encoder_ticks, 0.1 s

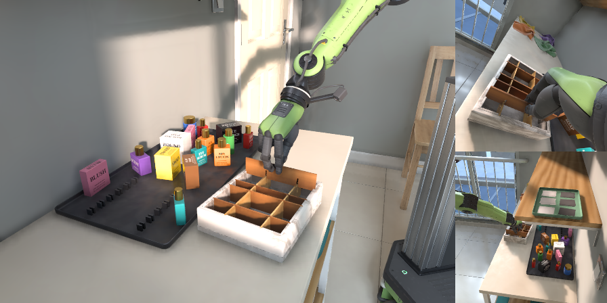R joints -45 66 41 11 104, 123 -784 864, 3 -10 -99, 60 -79 10, 0, tips 14 39 124, 23 50 126, 6 54 125, -10 43 56. Torso joints 809. Base. Camera 729 -1009 1189, -89 17 -41, 20 98 -1
1539,2796,2516,2178,3229,0,14,39,124,23,50,126,6,54,125,-10,43,56,809,0,0,2048

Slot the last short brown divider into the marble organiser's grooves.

1560,2783,2496,2195,3215,0,18,50,120,23,49,124,6,50,123,-10,43,56,811,0,0,2048
